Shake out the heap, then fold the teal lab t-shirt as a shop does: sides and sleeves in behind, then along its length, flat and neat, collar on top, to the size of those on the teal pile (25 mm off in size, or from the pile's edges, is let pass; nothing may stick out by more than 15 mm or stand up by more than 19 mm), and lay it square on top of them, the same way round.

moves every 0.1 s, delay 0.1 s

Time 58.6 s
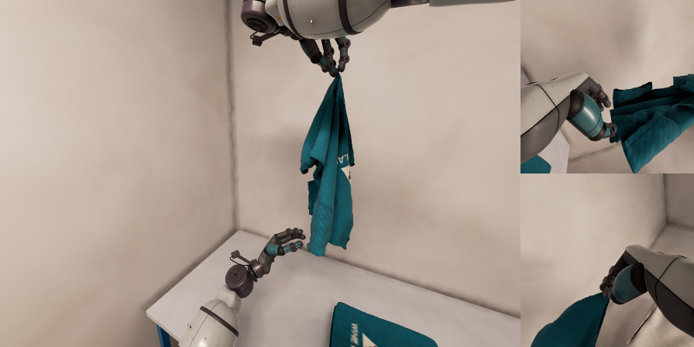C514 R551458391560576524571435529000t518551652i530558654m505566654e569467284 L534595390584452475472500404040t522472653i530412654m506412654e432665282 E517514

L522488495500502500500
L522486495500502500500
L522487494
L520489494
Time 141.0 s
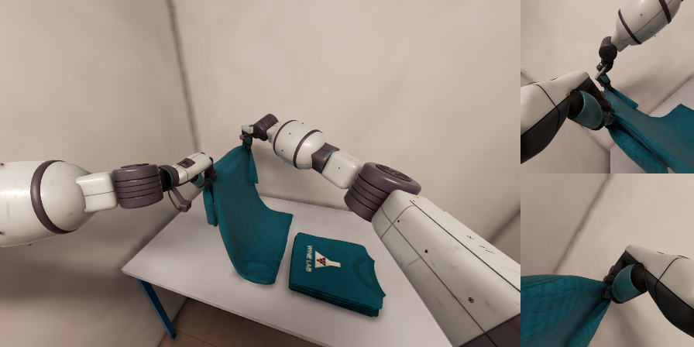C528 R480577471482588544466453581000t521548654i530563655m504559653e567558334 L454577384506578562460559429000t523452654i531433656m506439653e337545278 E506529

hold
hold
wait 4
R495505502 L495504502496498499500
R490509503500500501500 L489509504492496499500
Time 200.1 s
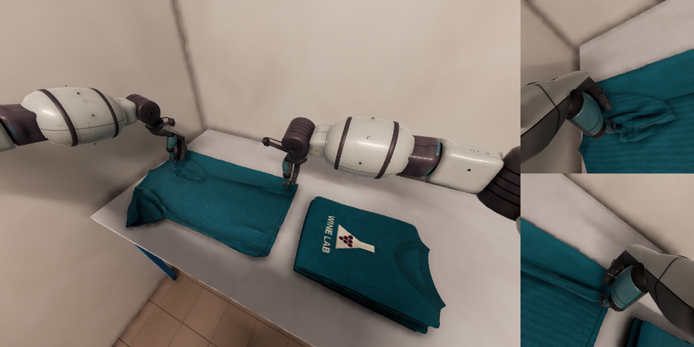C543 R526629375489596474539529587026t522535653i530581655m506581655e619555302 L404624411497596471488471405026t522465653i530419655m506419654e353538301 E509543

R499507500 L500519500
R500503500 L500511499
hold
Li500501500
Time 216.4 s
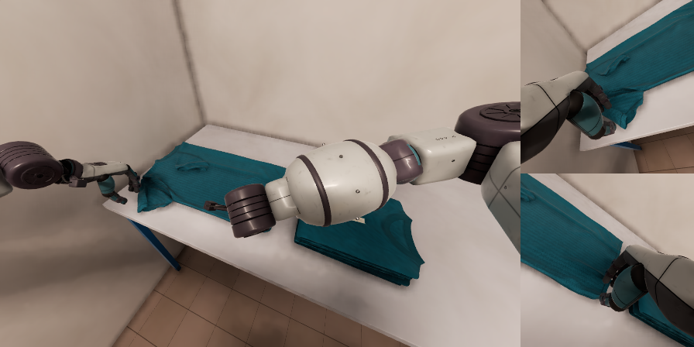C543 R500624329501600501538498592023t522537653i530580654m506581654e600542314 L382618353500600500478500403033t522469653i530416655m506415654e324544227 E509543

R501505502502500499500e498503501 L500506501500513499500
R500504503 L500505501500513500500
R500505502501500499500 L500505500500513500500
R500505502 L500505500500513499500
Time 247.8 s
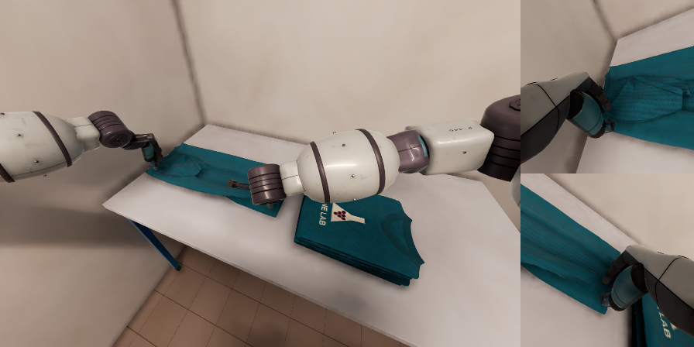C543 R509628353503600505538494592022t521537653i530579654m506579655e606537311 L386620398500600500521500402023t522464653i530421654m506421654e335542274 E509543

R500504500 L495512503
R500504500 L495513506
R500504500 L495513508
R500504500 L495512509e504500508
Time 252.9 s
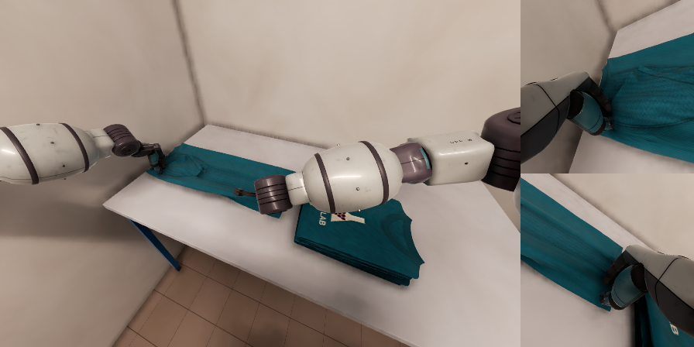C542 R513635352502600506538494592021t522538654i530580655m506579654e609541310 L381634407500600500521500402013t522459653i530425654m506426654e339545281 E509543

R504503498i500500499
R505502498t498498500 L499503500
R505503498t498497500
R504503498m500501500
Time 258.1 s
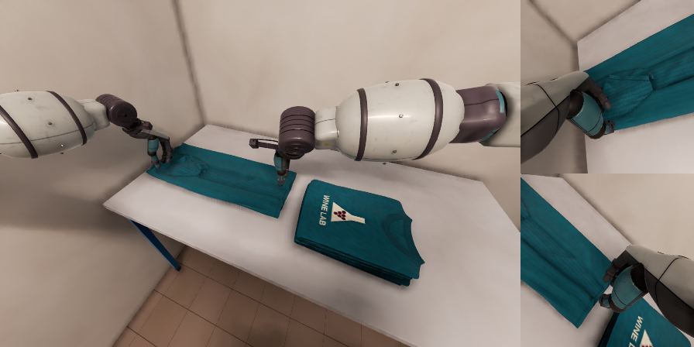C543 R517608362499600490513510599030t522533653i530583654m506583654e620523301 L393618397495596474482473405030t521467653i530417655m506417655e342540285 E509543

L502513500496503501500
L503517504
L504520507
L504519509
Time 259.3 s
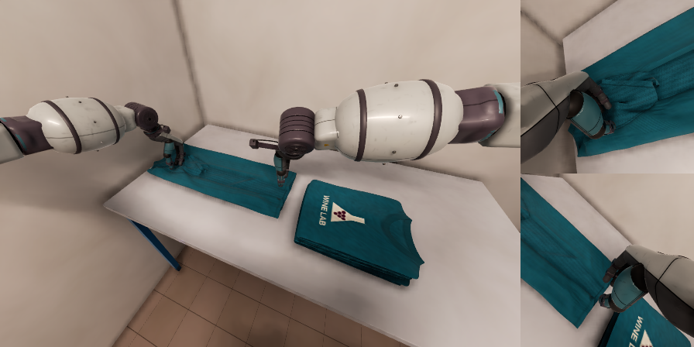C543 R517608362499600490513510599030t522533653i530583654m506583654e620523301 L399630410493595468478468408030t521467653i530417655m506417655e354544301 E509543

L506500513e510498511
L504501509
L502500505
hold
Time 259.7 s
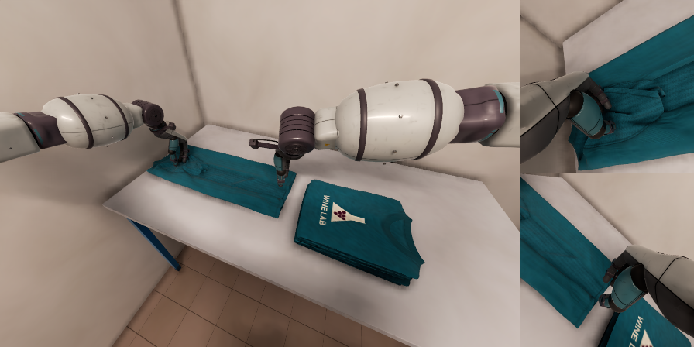C543 R517608362499600490513510599030t522533653i530583654m506583654e620523301 L402629415493595468478468408030t521467653i530417655m506417655e358543306 E509543

hold
hold
hold
hold
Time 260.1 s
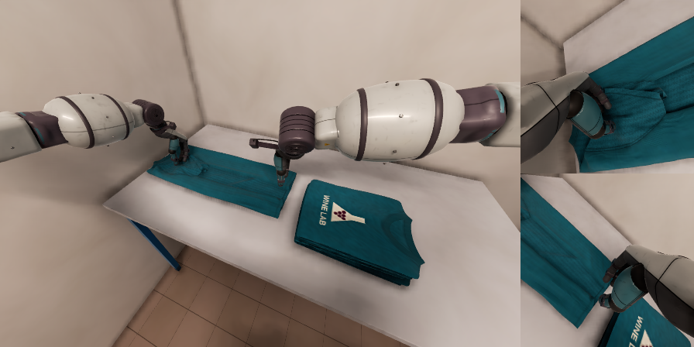C543 R517608362499600490513510599030t522533653i530583654m506583654e620523301 L402629416493595469478468408030t521467653i530417655m506417655e358543306 E509543

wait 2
L502500503
L504500507
L507500512500501500500
L508501516
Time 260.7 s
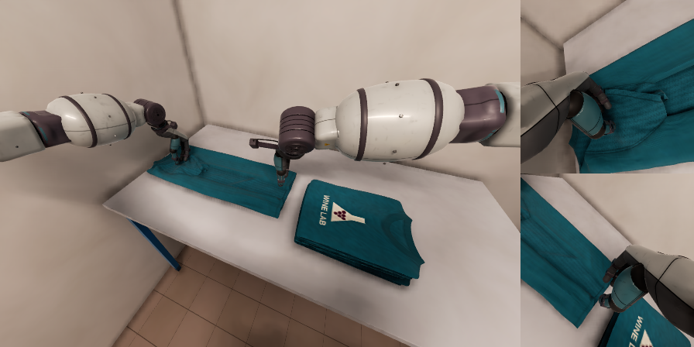C543 R517608362499600490513510599030t522533653i530583654m506583654e620523301 L403629418493595469478468408030t521467653i530417655m506417655e359544307 E509543

L509501519
L511500520501500500500
L511499520
L510497519
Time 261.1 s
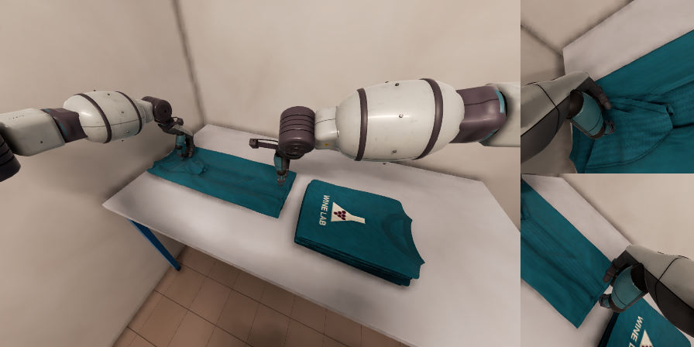C543 R517608362499600490513510599030t522533653i530583654m506583654e620523301 L407629425493595469477468408030t521467653i530417655m506417655e366545313 E509543

L509492517e517495514
L508485514
L508482510501502500500
L507483504502503500500
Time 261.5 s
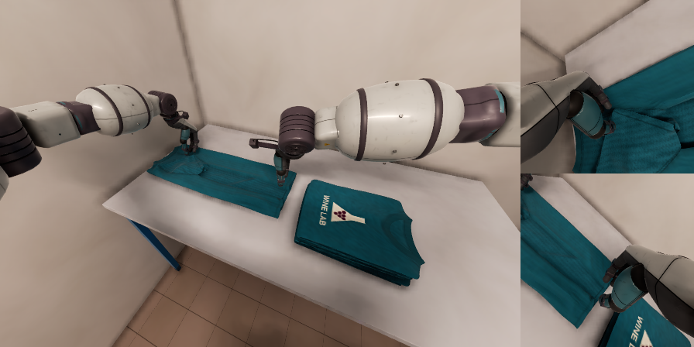C543 R517608362499600490513510599030t522533653i530583654m506583654e620523301 L411625432493595469477469408030t521467653i530417655m506417655e372544319 E509543

L508485498503505499500
L508486494503507499500
L507487492503507499500
L508486492503507498500
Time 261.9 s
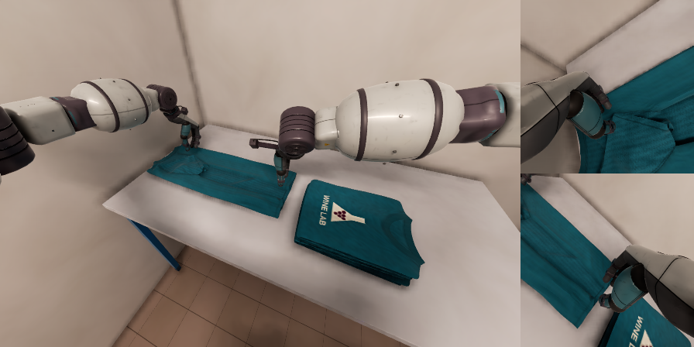C543 R517608362499600490513510599030t522533653i530583654m506583654e620523301 L414619431491596474469472409030t521467653i530417655m506417655e371542318 E509543

L508486492503507498500
L508486493503508498500
L507487493503507499500
L506489494503506499500
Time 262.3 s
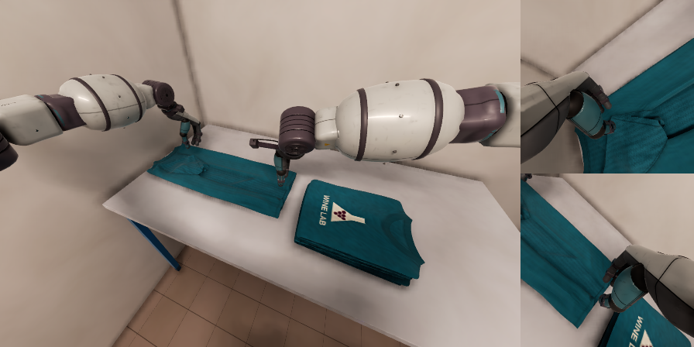C543 R517608362499600490513510599030t522533653i530583654m506583654e620523301 L417614428491597479459477412030t521467653i530417655m506417655e367541314 E509543

L505491495502505499500
L504494496501503499500
L502497498500502499500
hold
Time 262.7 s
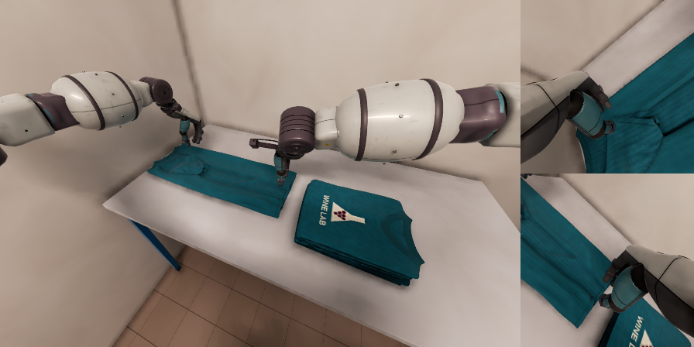C543 R517608362499600490513510599030t522533653i530583654m506583654e620523301 L419610427490598483454480413030t521467653i530417655m506417655e364540312 E509543

hold
hold
B501500499
B509498495
B524494487
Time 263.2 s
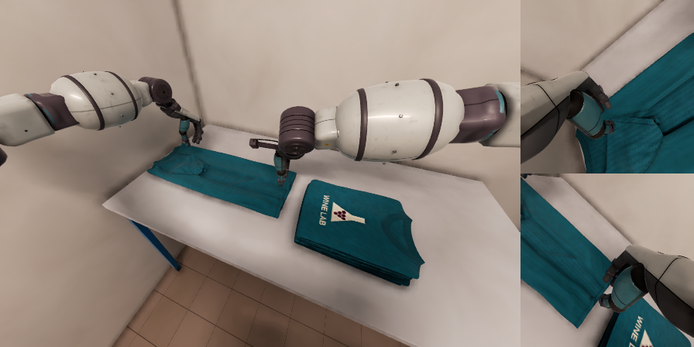C543 R517608362499600490513510599030t522533653i530583654m506583654e620523301 L419610427491598483453480414030t521467653i530417655m506417655e364540312 E509543

B539490480
B548488475
B547488476
B536491481
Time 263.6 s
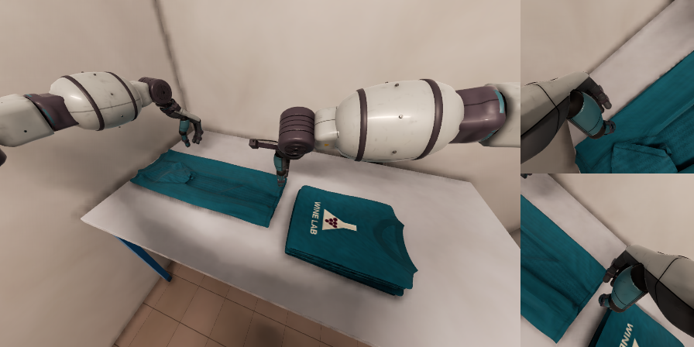C542 R517607363499600491513509599030t522533653i530583654m506583654e620523301 L419610427491598483453481414030t521467653i530417655m506417655e364540312 E509543

R498496496500500500500 L498496496 B519495490
hold
hold
hold
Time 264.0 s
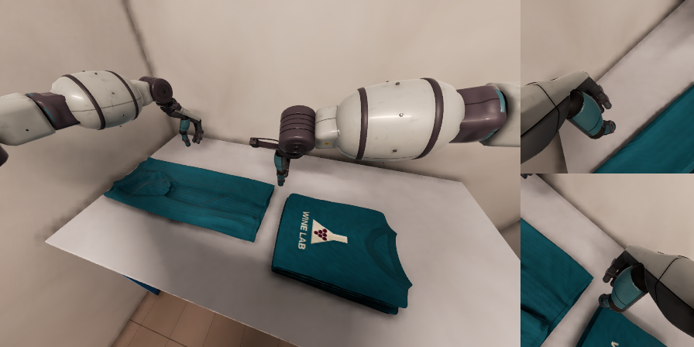C543 R516608362498599490513511599030t522533653i530583654m506583654e619523300 L419610426490598482453480414030t521467653i530417655m506417655e364540311 E509543

hold
hold
hold
hold
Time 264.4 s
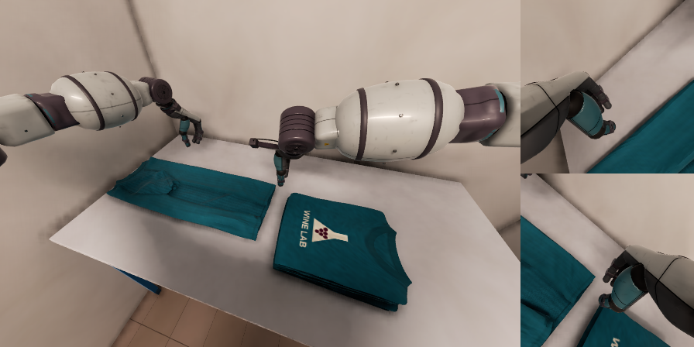C543 R517608362499599490513510599030t522533653i530583654m506583654e620523300 L419610426491598483453480414030t521467653i530417655m506417655e364540311 E509543

hold
R500500499
hold
R500501501
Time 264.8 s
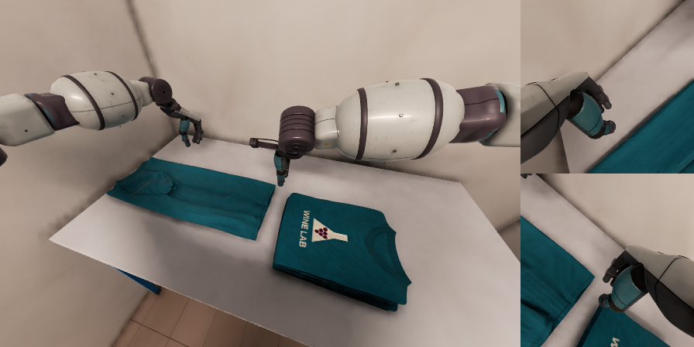C542 R517607362499600490513510599030t522533653i530583654m506583654e620523301 L419610427491598483453480414030t521467653i530417655m506417655e364540312 E509543

R499500500500500501500
R497500498499501502500
R495502497497502504500
R492504496496503506500
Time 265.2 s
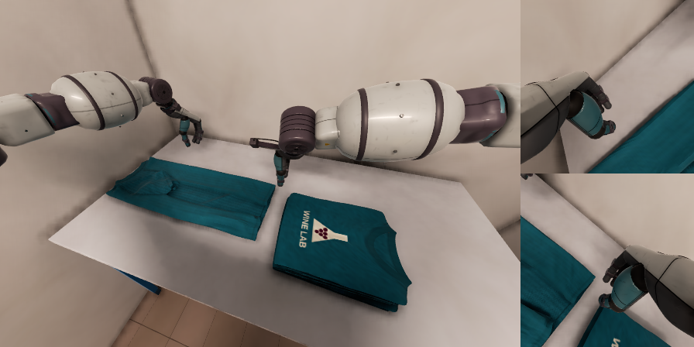C543 R516608362497599490514511598030t522533653i530583654m506583654e620524301 L419610426491598483453480414030t521467653i530417655m506417655e364540312 E509543

R490506496495504507500e500505501
R488506494494506509500e499503501
R485505493493507511500e502507500
R482505492491508513500e502509500
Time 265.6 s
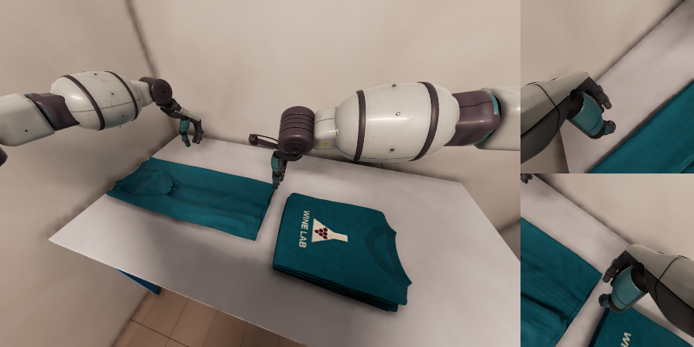C543 R512610360487598483518519596030t522533653i530583654m506583654e620526301 L419610426491598483453480414030t521467653i530417655m506417655e364540312 E509543

R480506491490509515500e502512500
R477502492489511517500e501511500
R476504490487513518500e502516500
R474499492486514520500e503516499
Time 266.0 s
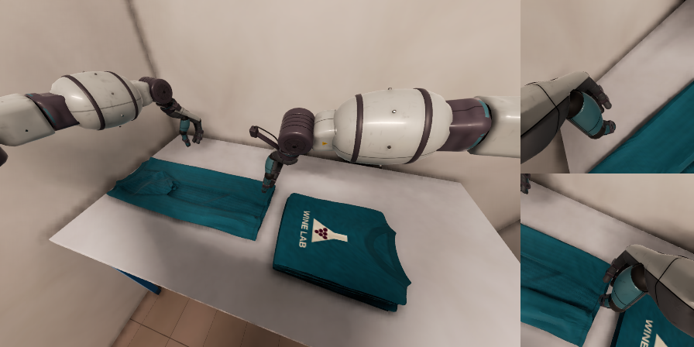C543 R502612356465590473525537590030t522533653i530583654m506583654e620530301 L419610427491598483453480414030t521467653i530417655m506417655e364540312 E509543

R473496493484515521500e503517499
R473495494482517522500e502519499
R472491497481519523500e503520498
R472487501479521524500e504520497
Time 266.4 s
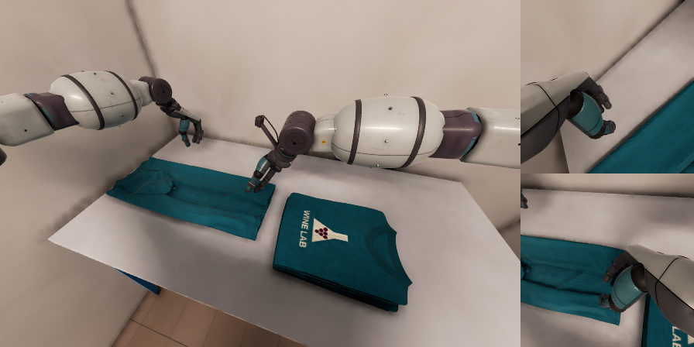C543 R490609352435568466528563573030t522533653i530583654m506583654e621537301 L419610426491598483453480414030t521467653i530417655m506417655e364540312 E509543

R474485504477522524500e502522498
R476481509475523525500e504523496
R479479513474525526500e504524495
R484477517473525526500e505523494
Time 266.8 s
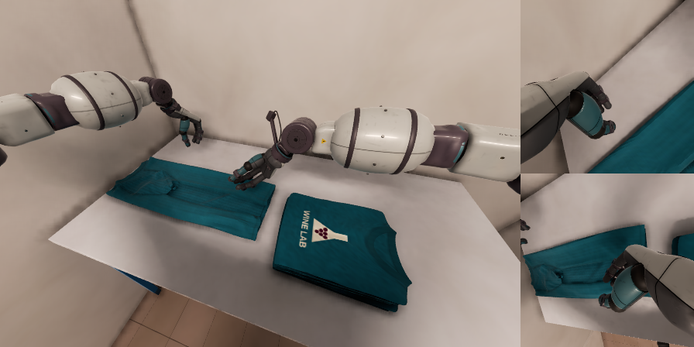C543 R477601354408531475519590540030t522533653i530583654m506583654e622545300 L419610426491598483453480414030t521467653i530417655m506417655e364540312 E509543

R488476519472524526500e505521494
R492476521471523525500e504520494
R495475523471523525500e504517494
R500477524472522524500e504516494
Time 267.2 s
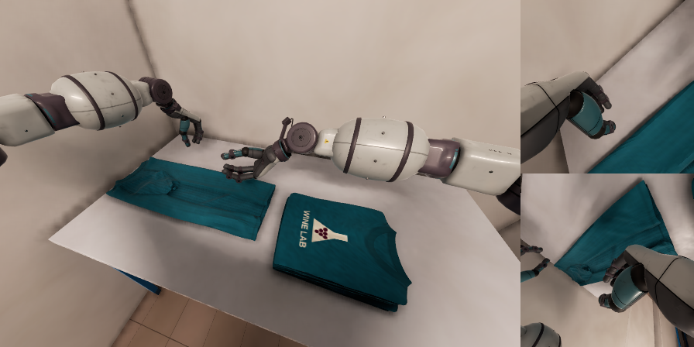C543 R471590363400491504491600499030t522533653i530583654m506583654e623553298 L419610426491598483453480414030t521467653i530417655m506417655e364540312 E509543

R505480525472522524500e505515493
R510483528471522523500e505514493
R514488529471522522500e505512493
R516493527472522521500e506511493
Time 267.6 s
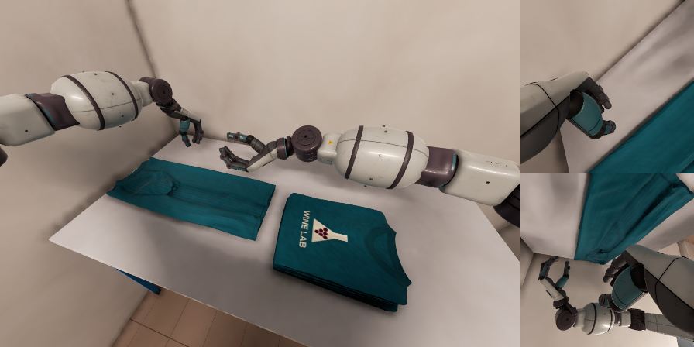C543 R473580375415470543454583469030t522533653i530583654m506583654e625559296 L419610427491598483453480414030t521467653i530417655m506417655e364540312 E509543

R517495521475521519500e506507493
R516499513477519515500
R516501505479517511500
R516506500480517509500
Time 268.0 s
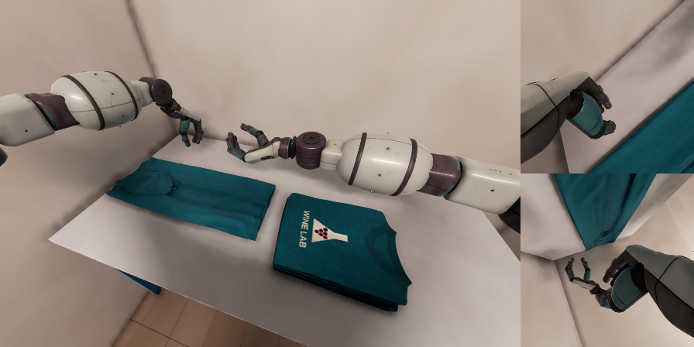C543 R481578386441473576425553461030t522533653i530583654m506583654e627561294 L419610427491598483453480414030t521467653i530417655m506417655e364540312 E509543

R517510499480518507500e506496495
R519511502479520505500e505498496
R523509507479522504500e502500498
R524504512480524505500e500502500
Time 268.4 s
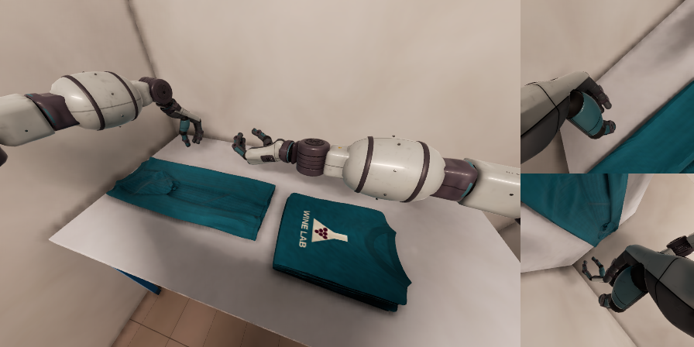C543 R489582387465493593411534469030t522533653i530583654m506583654e630559291 L419610427491598483453480414030t521467653i530417655m506417655e364540312 E509543

R525502512481525506500e497504502
R526505511479525506500e495505504
R527514508476523506500e495504504
R523523505474519506500e494502505
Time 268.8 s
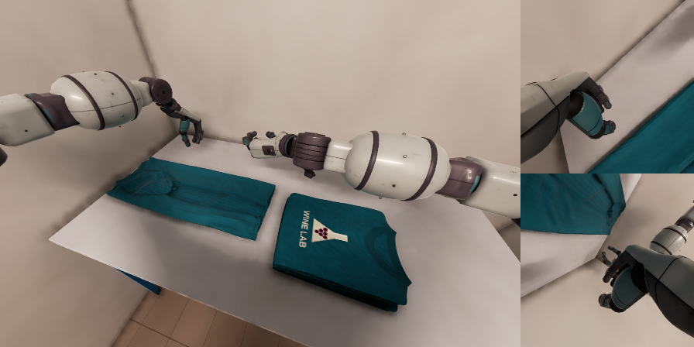C543 R501585392498520598402521494030t522533653i530583654m506583654e630560292 L419610427491598483453480414030t521467653i530417655m506417655e364540312 E509543

R517528502474514506500e495499505
R511529499476510506500
R508527497477508506500
R506524495478507506500
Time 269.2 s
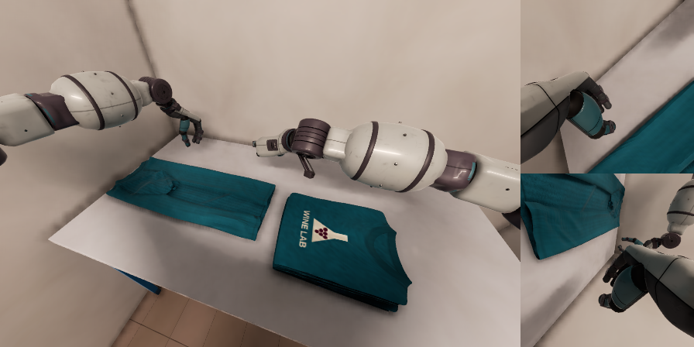C543 R510597392514554583401513508030t522533653i530583654m506583654e628560294 L419610426491598483453480414030t521467653i530417655m506417655e364540312 E509543

R505521494478507506500
R504518492479507506500
R503515492480506506500e496495504
R501512491482506506500e496494504
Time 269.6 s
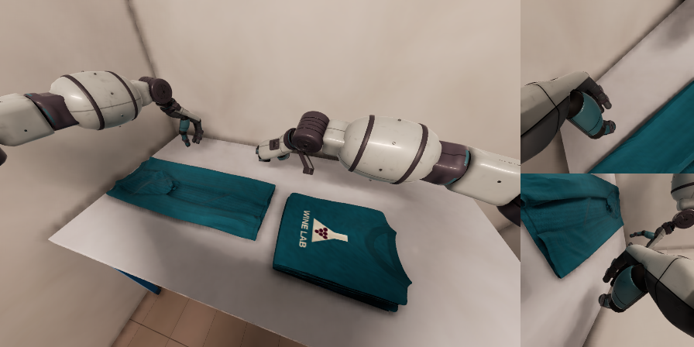C543 R512607389516578561402509515030t522533653i530583654m506583654e626558295 L419610426491598483453480414030t521467653i530417655m506417655e364540312 E509543

R500509491483505506500e496494504
R499508490483505505500e496496504
R498506490484505505500e496498504
R498504490485504505500e497497503
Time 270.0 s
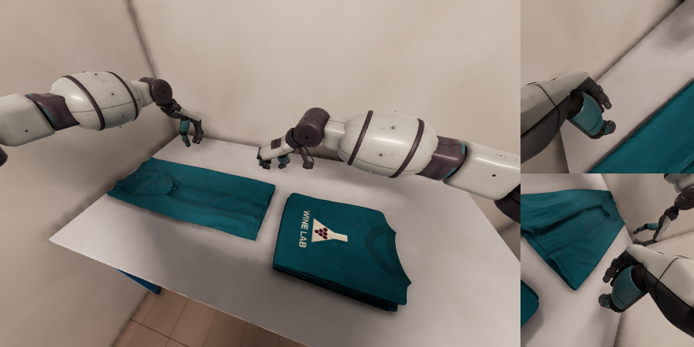C543 R512613384513591539402505521030t522533653i530583654m506583654e625557297 L419610427491598483453480414030t521467653i530417655m506417655e364540312 E509543

R498502491486504505500e498498502
R498499493488504505500e498497502
R497500493489503505500e498498502
R498499494490502504500e498498502
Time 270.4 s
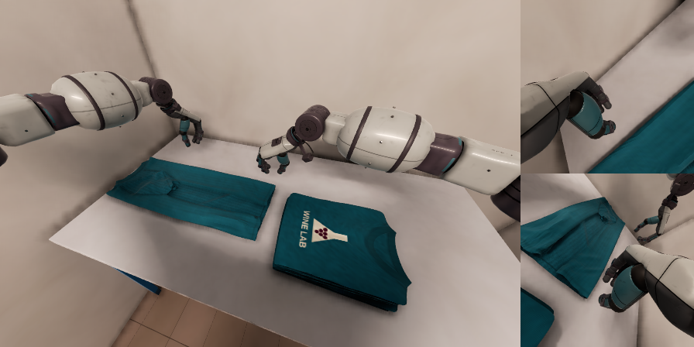C543 R511614379508598519403503526030t522533653i530583654m506583654e624556298 L419610427491598483453480414030t521467653i530417655m506417655e364540312 E509543

R497498494491502504500e498498502
R497498495493502503500e498499502
R498498496494502503500e499498501
R499498497495501502500e499498501
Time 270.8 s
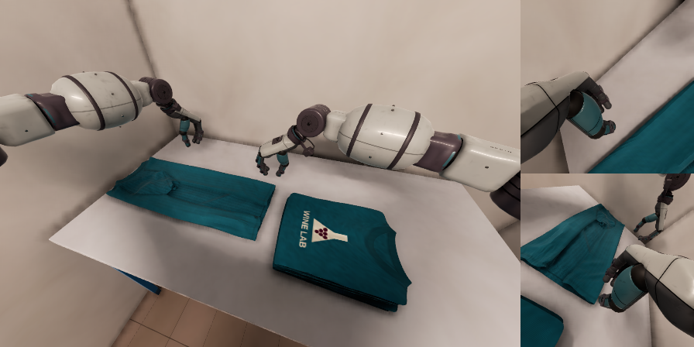C543 R509613376503600507404501528030t522533653i530583654m506583654e623555299 L419610427491598483453480414030t521467653i530417655m506417655e364540312 E509543

R499498498496501502500
R499499498497501501500
R499500499
hold
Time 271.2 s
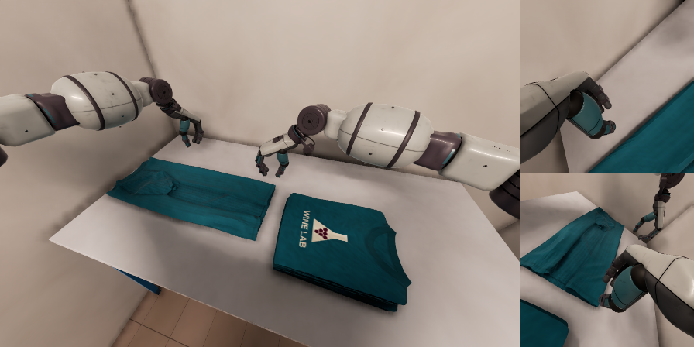C543 R509613375500600500405500530030t522533653i530583654m506583654e623555299 L419610427491598483453480414030t521467653i530417655m506417655e364540312 E509543

hold
L501500499
R500501499 L504499493500502500500t500501500i500499500m500499500
R500502499500500501500 L508499486501505499500
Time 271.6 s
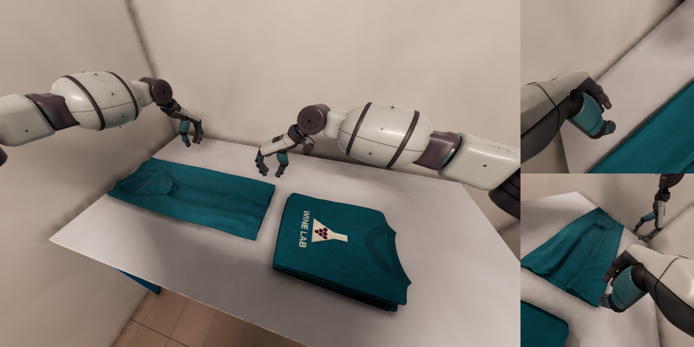C543 R509613375500600500405500530030t522533653i530583654m506583654e623554299 L419610426491598483453480414030t521467653i530417655m506417655e364540312 E509543

R501504498 L513499476501509499500
R501504498500500502500 L518499468501512498500
R500505497 L523497463501514498500
R501507497501500502500 L524498459501515497500e483500482
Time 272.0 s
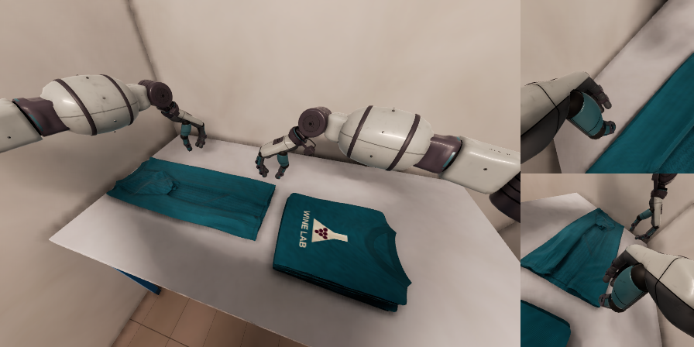C543 R509614374498600500405498530030t522533653i530583654m506583654e623556298 L425610416490598486441483421031t521468653i530416655m506416655e359541307 E509543

R501508497 L525499457501515497500e485499484
R501507497501500502500 L525499457501515497500e485500483
R500506497 L525498457501516497500
R501506497500500502500 L525498457501516497500
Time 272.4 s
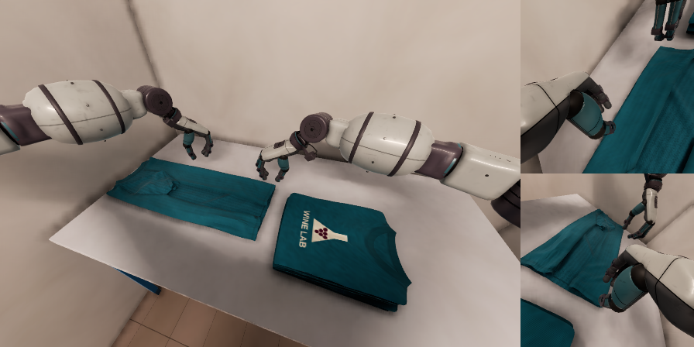C543 R509617373496600501405496530030t522533653i530583654m506583654e625558297 L436609399490599491425487435031t521468653i530416655m506416655e353541300 E509543

R500507497500500502500 L525498456500516497500
R501508497501500502500 L525499456500516497500
R500507497501500502500 L526498457500516497500e493500491
R501506497501500502500e503503496 L526498457501516497500e493499493
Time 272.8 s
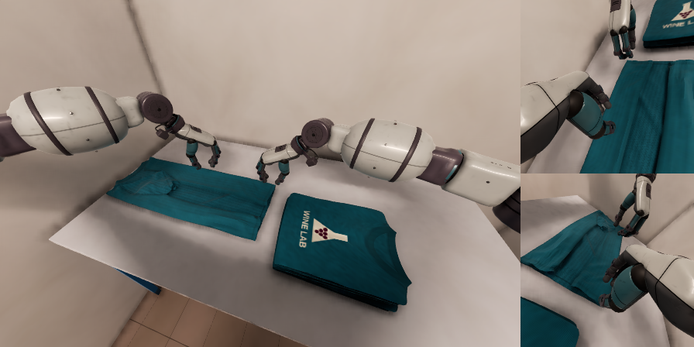C543 R509620372493600502405493530030t522533653i530583654m506583654e626561295 L446608381492600495412490453031t521468653i530416655m506416655e348542294 E509543

R501506497500500502500e503502497 L525498457501516497500e495500493
R501506498500500502500 L525499458500515497500
R500508498 L527503460500515498500
R500507500 L530506463500515498500
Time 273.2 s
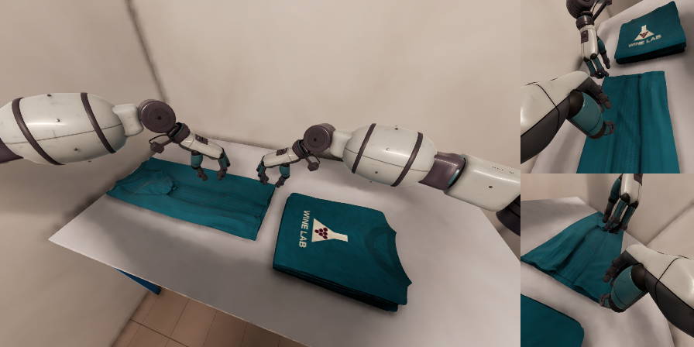C543 R509622371490600502405490530030t522533653i530583654m506583654e628562293 L456608364494600499404494474031t521468653i530416655m506416655e346542292 E509543

R500508500 L533511466499516499500
R500508500 L535513468499515500500e514505518
R500507500 L537514469499515500500e515504520
R500507500 L536514469499515499500e516505520
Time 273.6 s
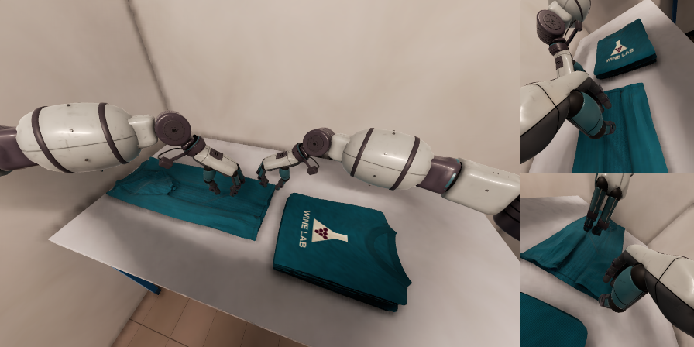C543 R509626370490600502405490530030t522533653i530583654m506583654e627564293 L470612350494600501400494495031t521468653i530416655m506416655e349545296 E509543

R500507500 L535515468499515499500e520508522
R500507500 L535514469500515500500e521508523
R500507500 L535514469500515500500e524509524
R501508500 L534515471499514500500e523509523
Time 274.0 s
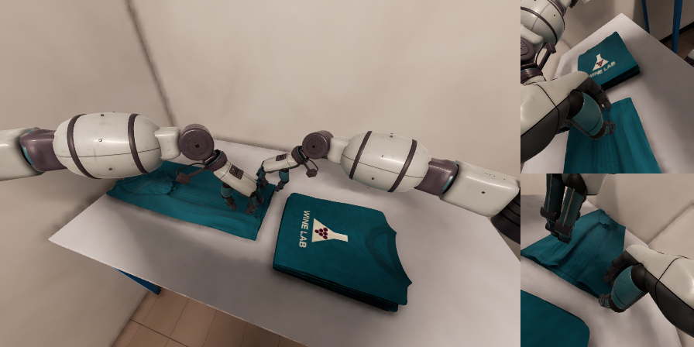C543 R509628370490600502405490530030t522533653i530583654m506583654e627565293 L485618337495600502402494517031t521468653i530416655m506416655e357547305 E509543

R501506500 L526521478499510499500e521512518
R500506500 L517526486500506499500e514514511
R499504500 L508526494e508513505
R499502500 L504520498500501500500
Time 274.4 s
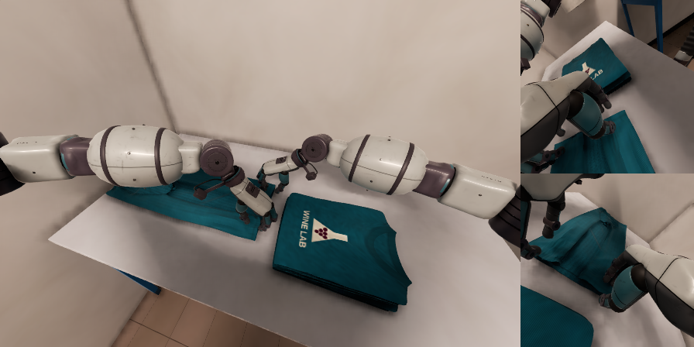C543 R509631370490600502405490530030t522533653i530583654m506583654e627567292 L494627329495600502405495529031t521468653i530416655m506416655e365551312 E509543

R500502500 L501512499
hold
hold
hold
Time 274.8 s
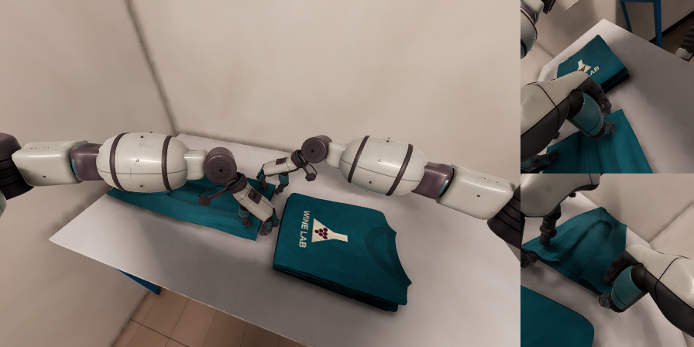C543 R509632370490600502405490530030t522533653i530583654m506583654e627567293 L495632329495600502405494530031t521468653i530416655m506416655e367554313 E509543

R500502500 L499502500
R500504500 L500504500
R500505500 L500505500
R500504500 L500504501
R500503500 L500503500
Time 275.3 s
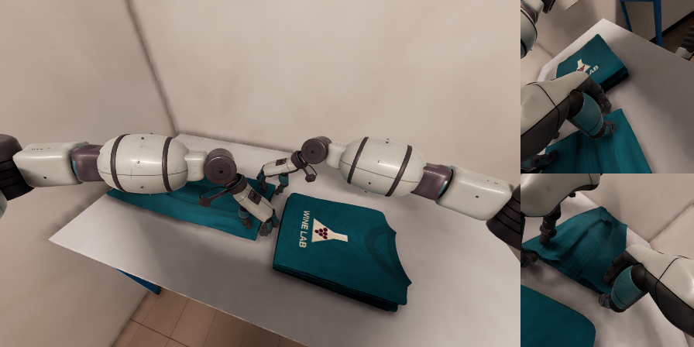C543 R509633370490600502405490530030t522533653i530583654m506583654e627568292 L495633329495600502405495530031t521468653i530416655m506416655e367555313 E509543

L500501500
hold
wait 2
R500501500 L500501500
R500502500 L500502500
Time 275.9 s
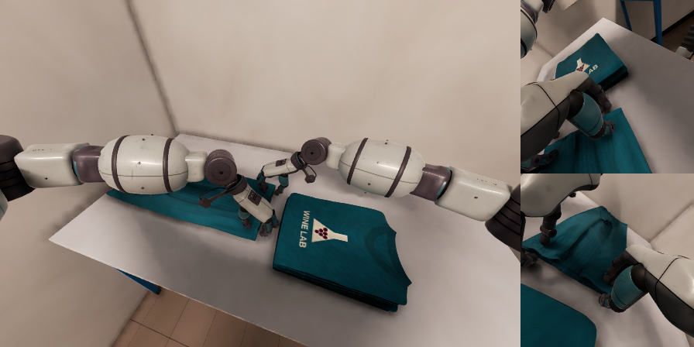C543 R509634370490600502405490530030t522533653i530583654m506583654e626568292 L495634329495600502405495530031t521468653i530416655m506416655e367555313 E509543

R500503500 L500503500
R500503500 L500503500
R500504500 L500503500
R499504500 L500503500
